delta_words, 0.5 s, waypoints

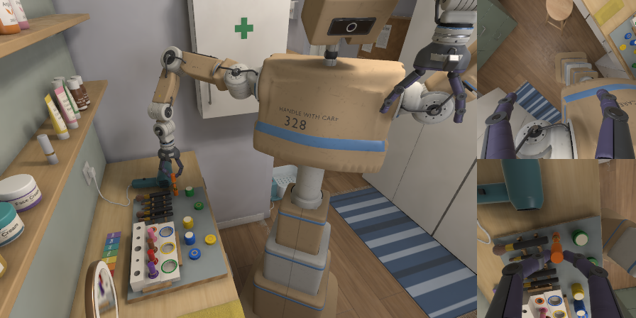R -302 695 950, 0 100 0, 100 0 3, 15, tips 0 -15 145, 0 16 146. L 417 233 559, 0 100 0, -93 0 38, 126, tips 0 75 146, 0 -74 147. Base. Camera 1620, 0 54 84, 100 1 0

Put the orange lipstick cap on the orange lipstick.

R left 1 down 16 away 2 tipaway 1 close 15t500510496i500485494 L right 0 B500500500
